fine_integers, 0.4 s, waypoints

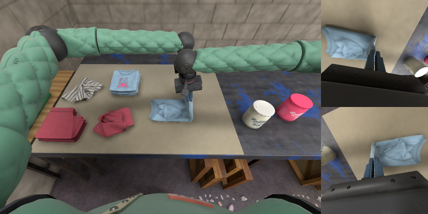R 585 -139 1010, 0 -20 -98, 1 98 -20, 4. L 718 -144 1010, 0 -20 -98, -1 -98 20, 5. Base. Head 0 52. Camera 141 -3 1517, 61 0 -79, 0 -100 0
58531,-13902,100974,-114,-31240,3141,441,71822,-14391,101036,29388,-104,40,457,0,0,0,-8,8994

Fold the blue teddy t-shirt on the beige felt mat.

58631,-6937,99381,-110,-31050,4489,594,71868,-7446,99419,28594,-108,47,669,-1,-10,0,-12,8992
